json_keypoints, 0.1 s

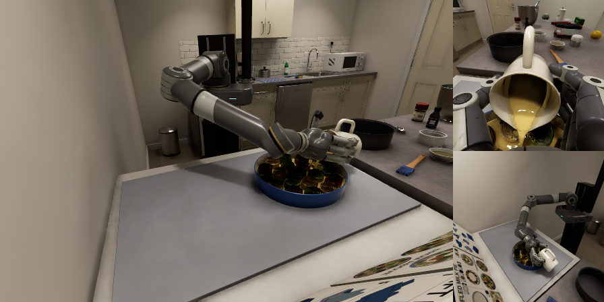R 472 469 120, -50 82 -26, 86 52 -2, 85, tips 0 -56 176, 30 43 178, 0 52 178, -30 44 178. Base. Camera 1183 153 435, -90 -9 -43, -8 100 -4
{"arm": {"points": [532.8, 370.4, 151.2, 427.3, 441.9, 120.9, 517.2, 496.3, 118.4], "thumb": [0.0, -56.0, 175.9], "index": [30.3, 43.2, 178.0], "middle": [0.0, 52.4, 178.1], "ring": [-30.3, 44.5, 178.0]}, "base": [0.0, 0.0, 0.000]}

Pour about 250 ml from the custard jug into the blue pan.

{"arm": {"points": [532.7, 368.4, 149.5, 433.3, 444.3, 121.4, 510.7, 491.2, 119.7], "thumb": [0.0, -25.2, 170.9], "index": [30.3, 28.1, 175.3], "middle": [0.0, 32.2, 176.0], "ring": [-30.3, 28.3, 176.0]}}
